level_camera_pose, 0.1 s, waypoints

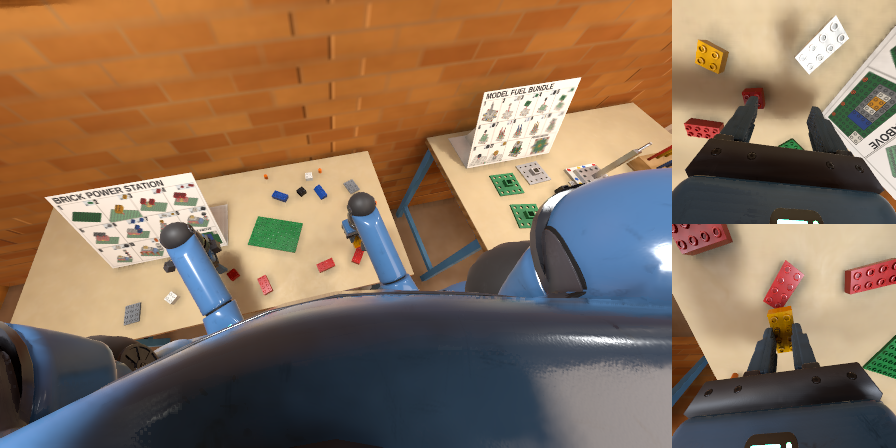R 72 756 314, 1 100 0, -93 1 -37, 24. L -412 764 226, 0 100 0, -51 0 86, 70. Base. Camera 1571, 0 90 43, 100 0 0
R518689329501600500407501463024 L397691307500600500449500586070 B500500500

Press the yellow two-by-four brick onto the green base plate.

R498688330500600500402500478000 B501500500
